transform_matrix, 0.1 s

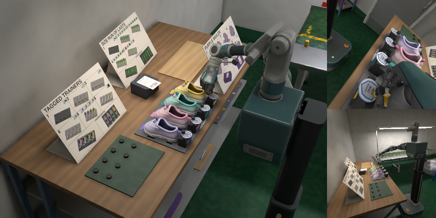R 425 -470 903, 0 -1 -100, 0 100 -1, 5, tips 18 32 107, 18 60 108, 6 44 68, -10 42 61, -21 40 55. Base. Camera -95 1026 2115, 36 -67 -65, -88 -47 0
matrix: -1.000 -0.003 0.003 0.425 -0.003 1.000 -0.006 -0.470 -0.003 -0.006 -1.000 0.903; gripper: 0.005; thumb: 0.018 0.032 0.107; index: 0.018 0.060 0.108; middle: 0.006 0.044 0.068; ring: -0.010 0.042 0.061; little: -0.021 0.040 0.055
base: 0.000 0.000 0.000

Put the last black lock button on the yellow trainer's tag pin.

matrix: -1.000 -0.003 0.003 0.429 -0.003 1.000 -0.006 -0.470 -0.003 -0.006 -1.000 0.898; gripper: 0.001; thumb: 0.018 0.033 0.106; index: 0.019 0.055 0.106; ring: -0.010 0.041 0.060
